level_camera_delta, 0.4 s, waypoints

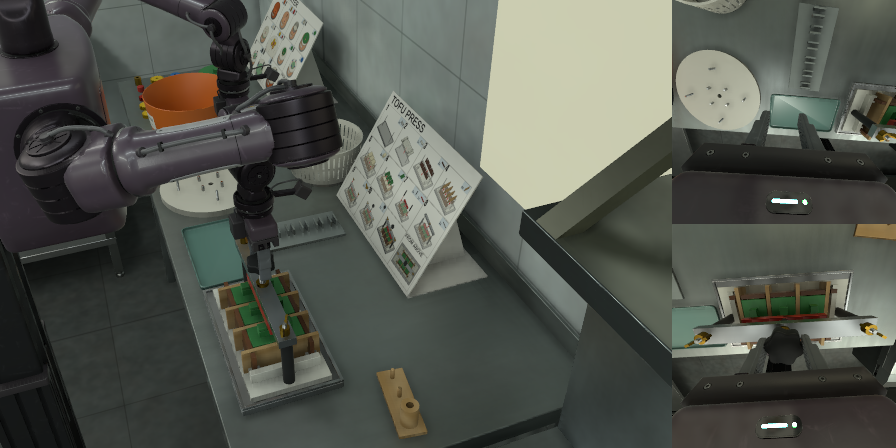R -153 820 1028, 0 100 0, 37 0 -93, 48. L -227 777 1407, 0 100 0, 35 0 -94, 40. Base. Camera 1008, -1 58 81, 100 2 0

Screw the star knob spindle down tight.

R501499499500602500491 L500500500499499500500 B500500500
